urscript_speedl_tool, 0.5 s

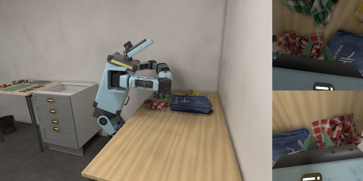R 224 509 1421, 1 100 0, -95 1 33, 36. L 271 509 1634, 1 100 0, 94 -1 -33, 36. Base. Camera 1448, -1 29 96, 100 5 0

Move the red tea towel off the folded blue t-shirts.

speedl(in_tool([0.005, -0.009, 0.075, 0.00, 0.00, 0.00]), a=5) # right
rq_move(171) # right
speedl(in_tool([-0.008, -0.005, 0.074, 0.01, 0.00, -0.02]), a=5) # left
rq_move(171) # left
set_base([0.000, 0.000, 0.000])
